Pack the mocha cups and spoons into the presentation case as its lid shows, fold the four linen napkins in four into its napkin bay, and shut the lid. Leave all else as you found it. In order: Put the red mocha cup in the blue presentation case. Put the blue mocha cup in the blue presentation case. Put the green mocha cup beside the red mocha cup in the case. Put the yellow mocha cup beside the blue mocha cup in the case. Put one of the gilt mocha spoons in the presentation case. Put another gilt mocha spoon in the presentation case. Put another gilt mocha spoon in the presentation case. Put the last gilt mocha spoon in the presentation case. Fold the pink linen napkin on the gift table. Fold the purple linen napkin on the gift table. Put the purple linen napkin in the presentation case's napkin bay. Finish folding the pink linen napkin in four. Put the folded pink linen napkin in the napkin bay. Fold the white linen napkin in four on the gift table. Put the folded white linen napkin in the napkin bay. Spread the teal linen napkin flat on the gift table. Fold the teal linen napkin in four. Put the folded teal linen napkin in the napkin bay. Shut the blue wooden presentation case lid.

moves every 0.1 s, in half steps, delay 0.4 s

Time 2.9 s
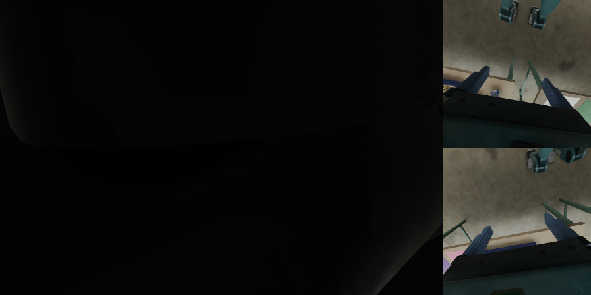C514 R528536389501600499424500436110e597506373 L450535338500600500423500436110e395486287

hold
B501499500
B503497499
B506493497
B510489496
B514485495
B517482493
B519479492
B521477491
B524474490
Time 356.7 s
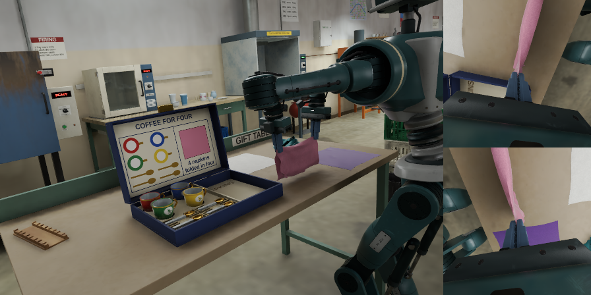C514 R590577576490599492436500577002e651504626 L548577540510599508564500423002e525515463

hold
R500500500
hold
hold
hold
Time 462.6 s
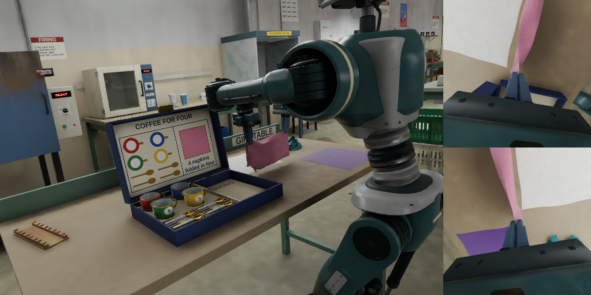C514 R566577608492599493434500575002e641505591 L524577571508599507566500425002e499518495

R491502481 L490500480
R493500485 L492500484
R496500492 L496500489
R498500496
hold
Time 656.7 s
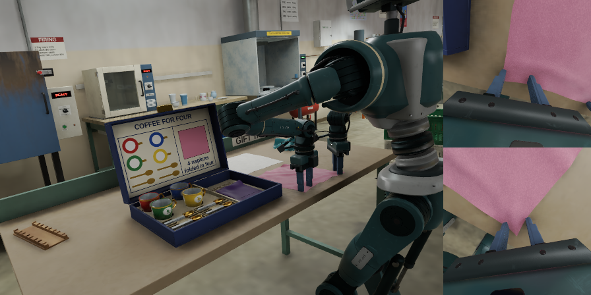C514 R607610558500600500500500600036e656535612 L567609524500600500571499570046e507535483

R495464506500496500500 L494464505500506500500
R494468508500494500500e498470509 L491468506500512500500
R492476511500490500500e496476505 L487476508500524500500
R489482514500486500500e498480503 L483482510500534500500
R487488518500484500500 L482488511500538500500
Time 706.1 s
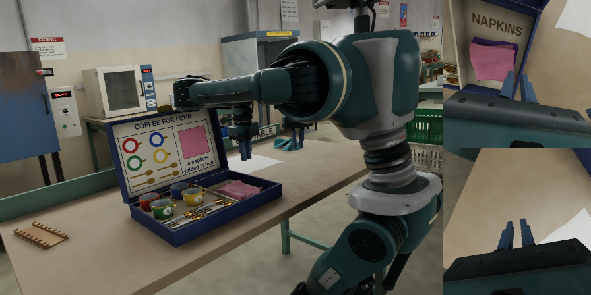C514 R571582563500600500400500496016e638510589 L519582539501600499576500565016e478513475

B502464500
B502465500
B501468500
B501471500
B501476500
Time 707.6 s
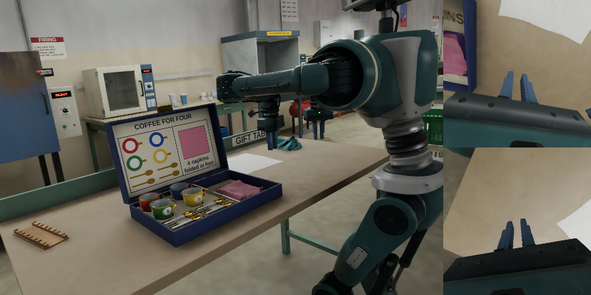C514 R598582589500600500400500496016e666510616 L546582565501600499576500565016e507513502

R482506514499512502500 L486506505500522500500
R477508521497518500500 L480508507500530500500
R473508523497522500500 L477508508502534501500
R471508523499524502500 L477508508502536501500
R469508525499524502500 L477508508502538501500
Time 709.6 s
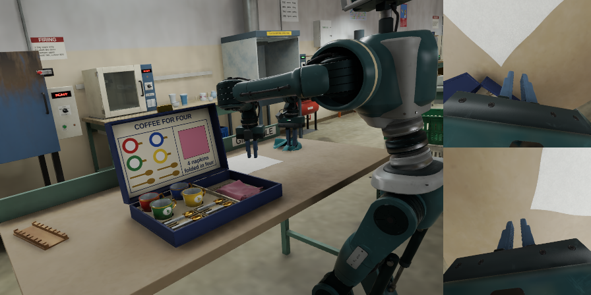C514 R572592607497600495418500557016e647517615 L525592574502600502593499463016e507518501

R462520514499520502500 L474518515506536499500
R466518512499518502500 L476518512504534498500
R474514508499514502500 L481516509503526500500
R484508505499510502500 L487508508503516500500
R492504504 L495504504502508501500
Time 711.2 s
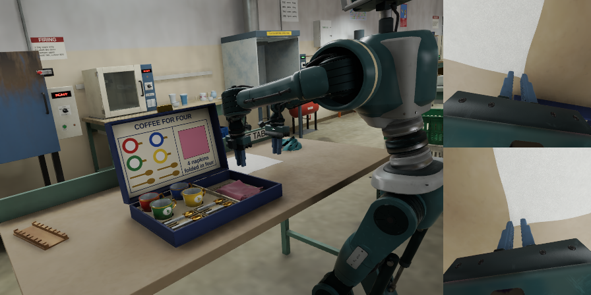C514 R556602613494600495438500578016e632524610 L514601580506600505562501422016e510525505

R500518500 L502518501
R500512500 L500512500
R500508500 L500508500
R500504500
hold
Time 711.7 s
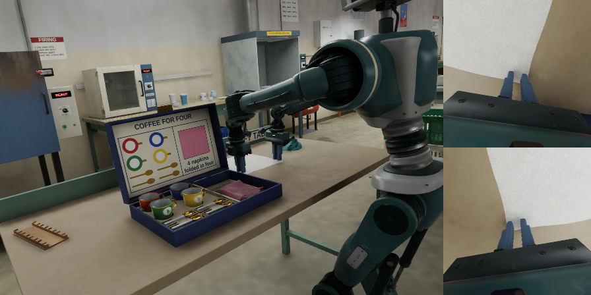C514 R556609614494600495438500578016e630528609 L514609581506600505562501422016e513529507

hold
R505502494 L505500494
R512502487e510492507 L512500487
R522502477 L521502475
R532502467 L531502468
R537502460 L537502460
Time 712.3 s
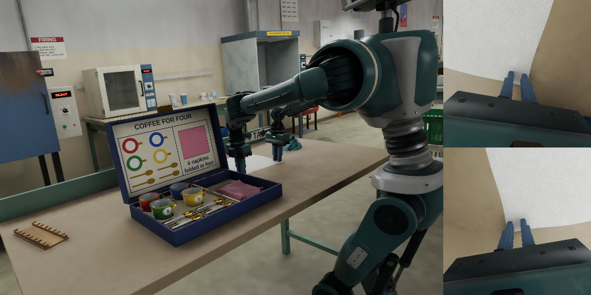C514 R556610614494600495438500578016e630529608 L514610581506600505562501422016e514530507

R537502460500500500500 L539502457e479486472
R538502459500498500500 L538502456498498499500e481488471
R538504459 L538502459
R538504459 L538502459
R541504458 L538502459
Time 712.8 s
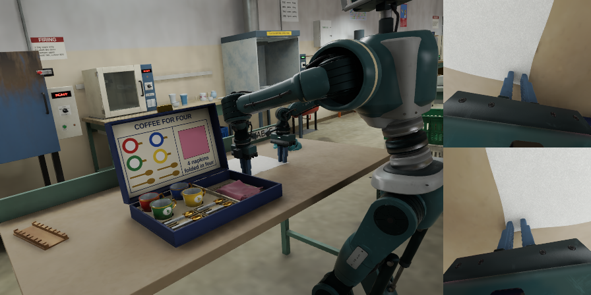C514 R563610607494600495438500578015e636527611 L520610575506600506562501422016e509529501

R541504458 L539504457
R541504458 L539504457
R538504459 L539504457
R538504459501498498500 L538504459500498500500
R541504458 L538504459
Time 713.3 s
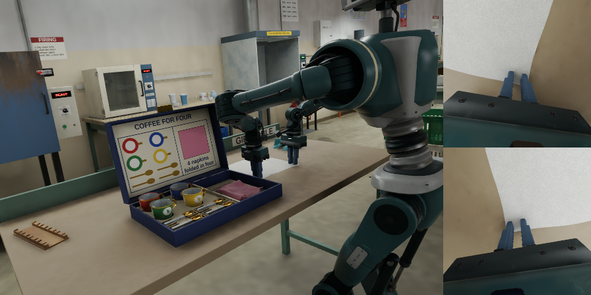C514 R572610596493600495437499578015e644526613 L530610563506600505563500422016e505527494

R541506458 L539504457
R541506458498500499500 L538504456
R539506457 L538506456
R539506457e516502502 L539506457
R541506458e514502501 L539506457e499504494
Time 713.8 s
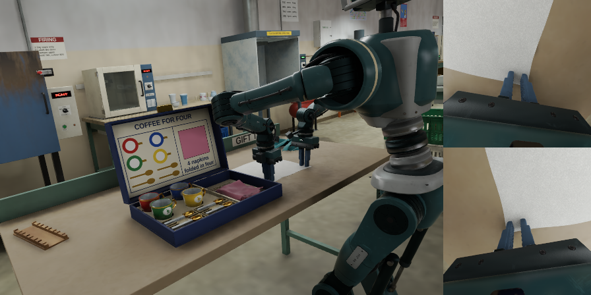C514 R582610585493600496436499577015e650526614 L541610552506600506564501423016e503527488

R541506458 L539506457497498500500
R541506458500498500500 L539506457
R539508457 L538506456
R539508457 L538508456
R540508460 L536508457
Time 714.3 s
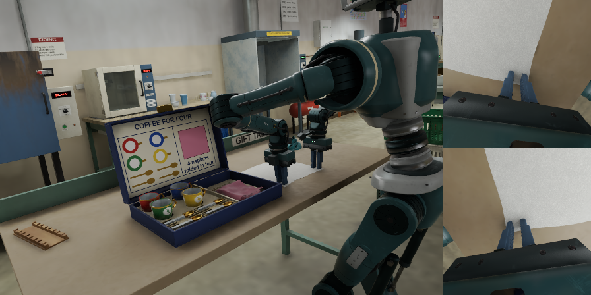C514 R592610575494600495436500577015e655527615 L551610541506600506564501423015e501528484

R537508463 L534508461
R529508471 L527508470
R519508481 L517508480
R512508491
L502508497
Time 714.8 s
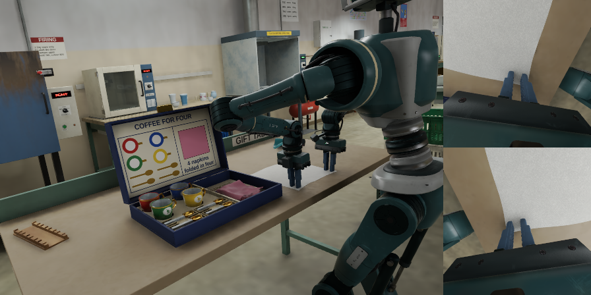C514 R602609564493600495435499576015e658529614 L561609530506600505564500424015e502530482

hold
L500508500500500500500
hold
hold
R502504501 L500502500
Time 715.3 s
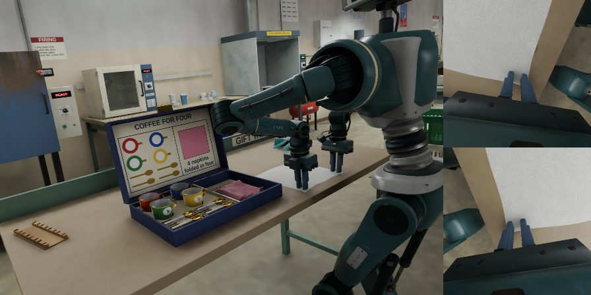C514 R606609559493600495435500576015e659531614 L565609525506600505565500424015e502532482

R502496501 L499496502
R500484503 L498484503
R495472506500500500530e498476506 L495472506500500500530
R488466513 L488468513
R482468521 L479468522
R475472534 L470470530e492466501
R470474545 L463474537
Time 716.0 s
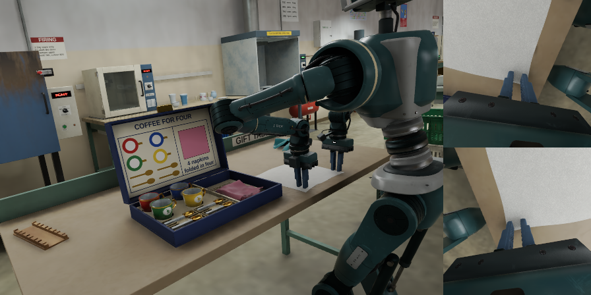C514 R606607560494600495435500576016e660531614 L565607525506600505565500424016e502531482

R464478548 L459480542
R464484548 L458484544
R464490545 L458490544
R465494544 L462494541
R472496534 L472496531
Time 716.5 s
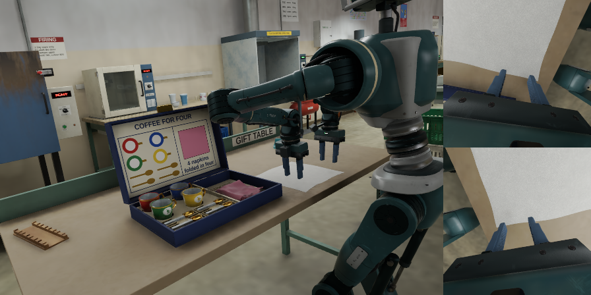C514 R600599568494600495435500576046e660523616 L558599532506600505565500424046e500524482

R482498521 L482498521
R491500508
L498500503
hold
hold
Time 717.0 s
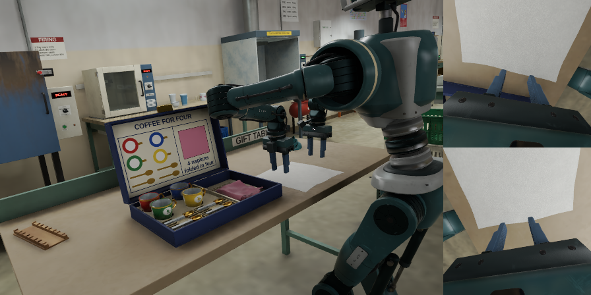C514 R592597579494600495435500576046e658520616 L548597542506600505565500424046e500521483

R502506501 L502506501
R503512502 L502512501
R505522504 L502522501
R506530505 L502528501
R506534505501502498500 L502534501
R506532505e494508498 L502534501499502502500
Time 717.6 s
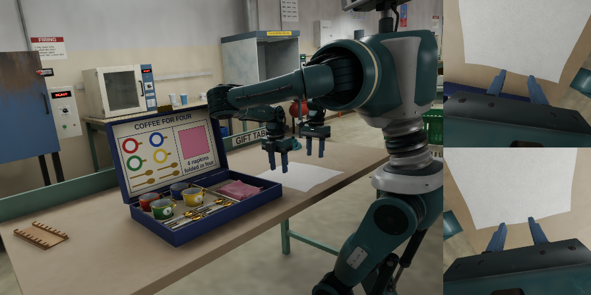C514 R591598579494600495435500576046e658520616 L548598543506600505565500424046e500521484

R503528502 L500530500
R502524501 L500524500
R501520498 L501520498
R500516500 L500516500
R500512500 L499512502
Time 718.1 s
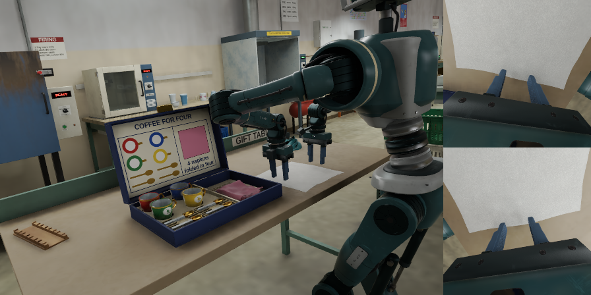C514 R593606580495600496436500577046e658523616 L549606544505600504564500423046e501525485

R500508500 L500508500
hold
hold
R502508501500500500490 L500506500500500500490
R502506501500500500490 L500506500500500500490
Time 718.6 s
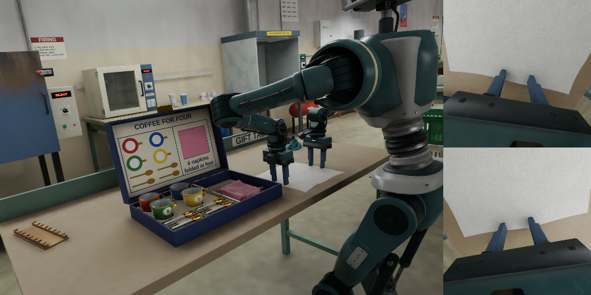C514 R593610580495600496436500577045e657525615 L549610544505600504564500423046e502528486

R500506500500500500490 L500506500500500500490
R499506502502500501490 L498506499500500500490
R499506502502500501490 L498506499502500501490
R502506501500500500495 L498506499502500501496
hold
hold
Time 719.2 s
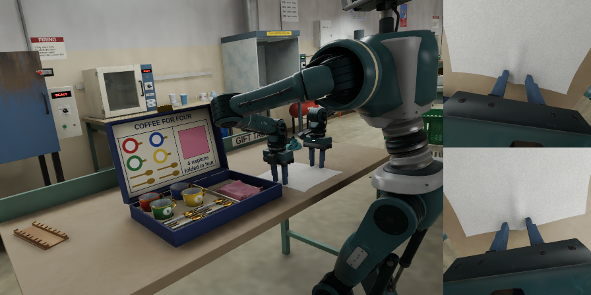C514 R593610580495600495436501577035e657526615 L549610544505600504564500423034e502528486

R500506503500502500490 L498506499498498499490
R500506503500502500490 L498506499500498500490
R502506501500500500493 L498506499500500500493
R502506501500500500494 L498506499500500500493
R503506500500500500500
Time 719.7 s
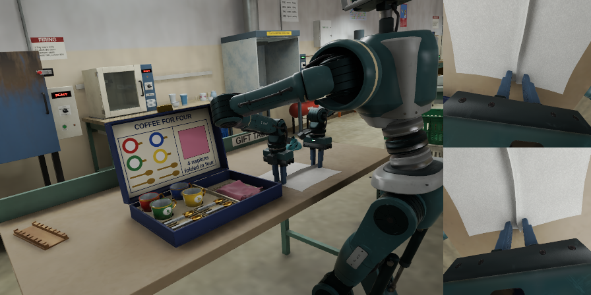C514 R593610580495600495436500576022e657526615 L549610544505600505564501423023e502528486

hold
R503506500500500500495
hold
hold
hold
